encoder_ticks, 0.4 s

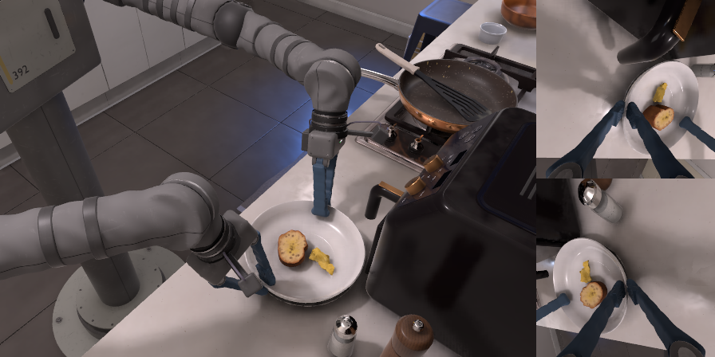R joints 83 37 -86 80 -116 75 -140, 691 -158 944, 30 30 -91, -26 -89 -38, 3. L joints 74 13 -62 53 -134 96 10, 720 38 945, 15 -37 -92, 4 -92 38, 4. Camera 875 -500 1598, -31 62 -72, 89 45 0
2993,2465,1069,2955,730,2904,459,3,2893,2192,1346,2656,528,3136,2160,4

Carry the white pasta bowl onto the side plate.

2993,2465,1069,2955,729,2905,460,25,2892,2196,1344,2663,529,3136,2151,26
